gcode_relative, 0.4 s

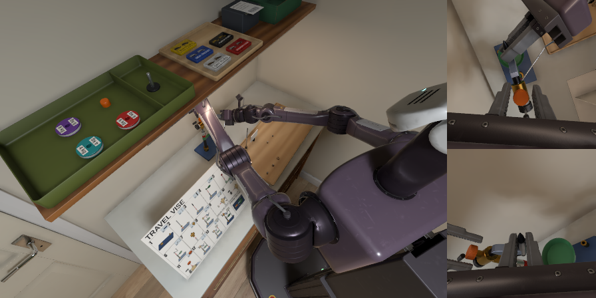R 735 163 217, 64 68 -35, 29 -64 -71, 12. L 704 224 267, 0 -20 -98, -100 0 0, 33. Base. Camera 15 390 988, 55 -20 -81, -41 -91 -5

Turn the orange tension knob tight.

T1 G91 G1 X0.0 Y0.0 Z0.0 A0.0 B0.0 C0.0 S0.2
T2 G91 G1 X4.6 Y1.9 Z-0.1 A0.0 B0.1 C39.8 S33.4
